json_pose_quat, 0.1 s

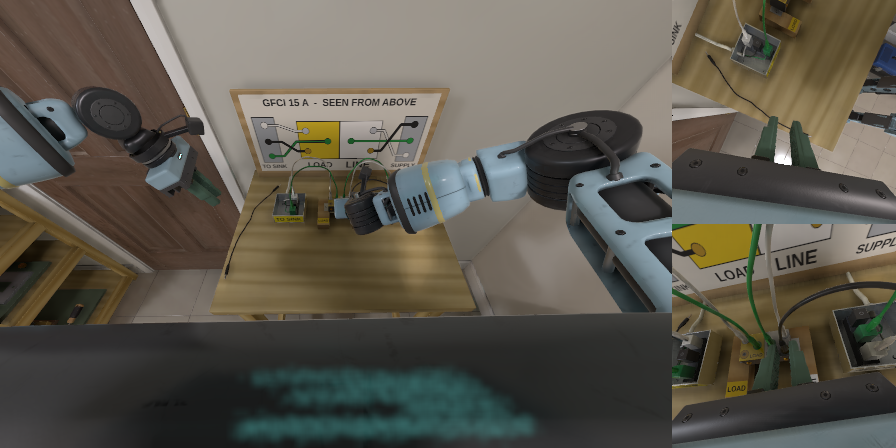R 573 -56 68, 76 6 -65, 8 -100 0, 15. L 479 267 196, 8 -34 -94, -98 -20 -1, 18. Base. Head -1 52. Camera 114 -2 556, 61 -1 -79, -2 -100 0
{"right": {"position": [0.573, -0.056, 0.068], "rotation": [0.016, -0.907, -0.034, -0.419], "gripper": 0.015}, "left": {"position": [0.479, 0.267, 0.196], "rotation": [0.110, 0.761, -0.624, 0.140], "gripper": 0.018}, "base": [0.000, 0.000, 0.000], "head": [-0.021, 0.910]}

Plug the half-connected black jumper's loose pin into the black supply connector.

{"right": {"position": [0.570, -0.057, 0.069], "rotation": [0.016, -0.908, -0.034, -0.416], "gripper": 0.022}, "left": {"position": [0.479, 0.267, 0.195]}}
